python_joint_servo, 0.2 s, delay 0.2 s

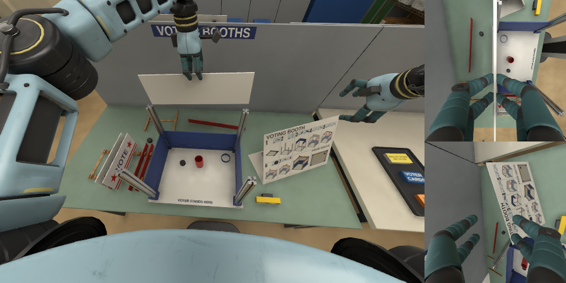R joints 113 89 -97 119 -102 79 32, 488 -398 478, 52 -7 -85, -85 0 -52, 56, tips 19 -37 131, 19 36 131, -19 36 131, -19 -36 131. L joints 109 14 -96 53 108 -97 40, 582 94 499, 0 -6 -100, -100 0 0, 0, tips 19 6 130, 19 -7 130, -19 -7 130, -19 6 130. Torso joints 811. Base. Camera 125 3 779, 55 4 -83, 7 -100 0
right.servo_j([1.974, 1.550, -1.690, 2.080, -1.772, 1.375, 0.560])
right.gripper.move(0.056)
right.move_thumb(0.019, -0.037, 0.131)
right.move_index(0.019, 0.036, 0.131)
right.move_middle(-0.019, 0.036, 0.131)
right.move_ring(-0.019, -0.036, 0.131)
left.servo_j([1.895, 0.243, -1.682, 0.918, 1.886, -1.699, 0.691])
left.gripper.move(0.000)
left.move_thumb(0.019, 0.006, 0.130)
left.move_index(0.019, -0.007, 0.130)
left.move_middle(-0.019, -0.007, 0.130)
left.move_ring(-0.019, 0.006, 0.130)
torso.move(0.811)
base.move(0.000, 0.000, 0.000)

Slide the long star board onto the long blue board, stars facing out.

right.servo_j([1.975, 1.550, -1.689, 2.079, -1.770, 1.376, 0.558])
right.gripper.move(0.057)
right.move_index(0.019, 0.037, 0.131)
right.move_middle(-0.019, 0.037, 0.131)
right.move_ring(-0.019, -0.037, 0.131)
left.servo_j([1.883, 0.305, -1.720, 1.027, 1.888, -1.622, 0.723])
left.move_thumb(0.019, -0.018, 0.114)
left.move_index(0.019, 0.030, 0.101)
left.move_middle(-0.019, 0.031, 0.100)
left.move_ring(-0.019, -0.030, 0.101)
